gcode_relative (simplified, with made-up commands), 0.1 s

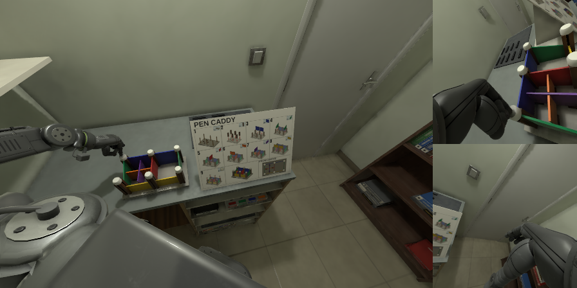R 525 -268 485, 0 0 -100, 100 0 0, 81, tips 13 -11 103, 18 89 104, 3 90 105, -10 90 102, -24 88 86. L 299 524 135, 1 0 -100, -99 17 -1, 0, tips 17 -37 68, 15 -38 104, 5 -37 62, -9 -33 56, -18 -32 50. Base. Head 23 49. Camera 123 28 600, 61 26 -75, 39 -92 0

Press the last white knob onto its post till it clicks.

T1 G91 G1 X0.5 Y1.2 Z0.0
T2 G91 G1 X1.3 Y2.3 Z10.7 A0.0 B0.0 C0.0 S0.3
T2 M100 (index) -0.1 -1.5 1.1
